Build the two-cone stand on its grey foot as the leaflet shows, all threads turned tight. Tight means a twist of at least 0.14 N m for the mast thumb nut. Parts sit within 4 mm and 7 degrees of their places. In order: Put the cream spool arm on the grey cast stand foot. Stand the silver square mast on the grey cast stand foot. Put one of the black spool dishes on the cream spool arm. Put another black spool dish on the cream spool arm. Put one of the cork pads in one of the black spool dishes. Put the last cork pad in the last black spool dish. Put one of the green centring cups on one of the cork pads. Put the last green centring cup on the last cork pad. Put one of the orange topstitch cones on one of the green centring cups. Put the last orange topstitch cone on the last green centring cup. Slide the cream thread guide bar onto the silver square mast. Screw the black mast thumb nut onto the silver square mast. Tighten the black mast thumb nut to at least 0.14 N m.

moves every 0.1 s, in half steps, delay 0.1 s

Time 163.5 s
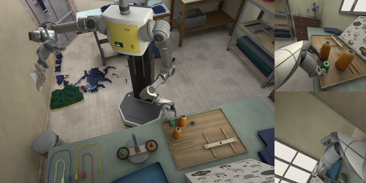C553 R384626410583492444444505417104t509490633i525612635m507613635r489613631e316659528 L538759390518573434404500473029t513481634i517418636m507453580r489457571e542743490

L508524482
L506520485e508500486
L507516488
L504508493
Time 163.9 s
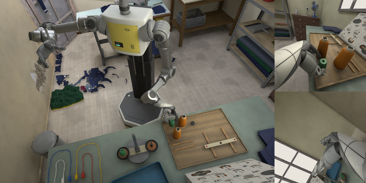C553 R384626410583492444444505417104t509490633i525612635m507613635r489613631e316659528 L539764386519573434404500473029t513481634i517418636m507453580r489457571e543743488

hold
L502500501
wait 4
L500500500
hold
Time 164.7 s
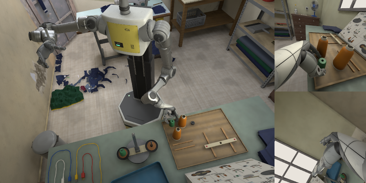C553 R384626410583492444444505417104t509490633i525612635m507613635r489613631e316659528 L539765385518573434404500473029t513481634i517418636m507453580r489457571e543743487

hold
hold
Lt500497501i499504500
Lt501494501i500507500
Lt502491500i500510500
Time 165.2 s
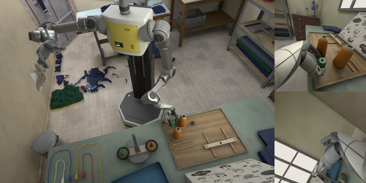C553 R384626410583492444444505417104t509490633i525612635m507613635r489613631e316659528 L539765385518573434404500473027t514479634i516420636m507453580r489457571e543743487

Lt502489500i500511500
Lt502489500i500506500
Lt500498499i500504499
Lt500493497i501510497m500500498r500500498
